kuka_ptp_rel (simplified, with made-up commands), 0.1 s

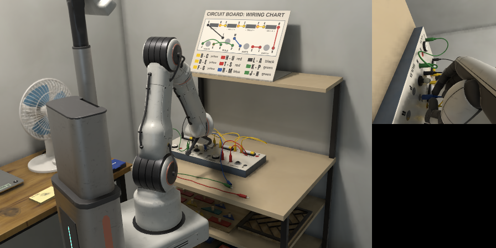R joints -27 9 137 129 39 143, 545 325 816, 70 11 -70, 0 99 16, 0, tips 24 53 155, 26 81 157, 9 61 105, -14 57 93, -30 56 84. Torso joints 380. Camera -537 -967 1519, 56 75 -34, 79 -61 -5

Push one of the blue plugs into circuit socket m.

SET_thumb({thumb_x 1.0, thumb_y 7.9, thumb_z -2.7})
SET_index({index_x 1.3, index_y -7.6, index_z -2.9})
SET_middle({middle_x 0.2, middle_y -0.3, middle_z -2.6})
SET_ring({ring_x 0.1, ring_y 0.0, ring_z -1.3})
SET_little({little_x -0.7, little_y 0.4, little_z -1.7})
